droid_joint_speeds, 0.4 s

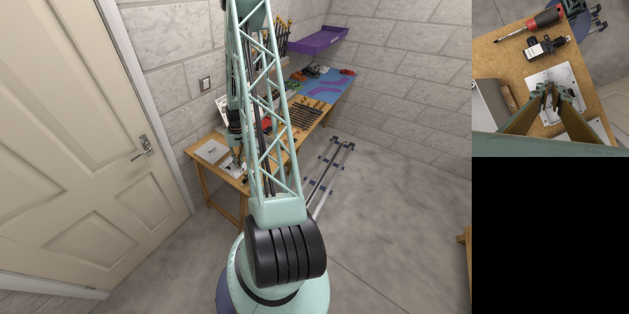R joints 42 49 123 -5 19 -6, 454 -389 853, -15 9 -98, 51 86 1, 9. Torso joints 223. Base. Head -51 47. Camera 31 148 1652, 43 -53 -73, -77 -63 0

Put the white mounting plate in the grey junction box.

[0.05, -0.19, -0.05, 0.03, 0.24, -0.08, 1.00, 0.000, 0.000, 0.000, 0.000, 0.00, 0.00]
